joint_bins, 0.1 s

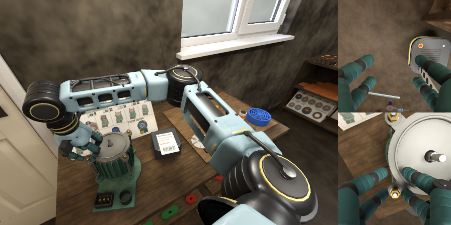R joints 100 33 -92 98 89 -95 -162, 495 -122 190, 13 -12 -98, -69 -72 0, 18, tips 18 -17 131, 19 18 131, -19 18 131, -19 -17 131. L joints 129 102 -101 128 -79 115 -60, 303 401 241, 0 0 -100, 0 -100 0, 56, tips 19 36 131, 19 -36 131, -19 -37 131, -19 36 131. Torso joints 621. Base. Head -49 37. Camera 109 -65 575, 52 -60 -61, -76 -65 0

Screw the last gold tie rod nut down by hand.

128 128 128 128 128 128 128 42 128 128 128 128 128 128 128 128 128 128 128 128 128 128 128 128 128 128 128 128 128 128 128 128 128 128 128 128 128 128 128 128 128 128 128 128 128 128
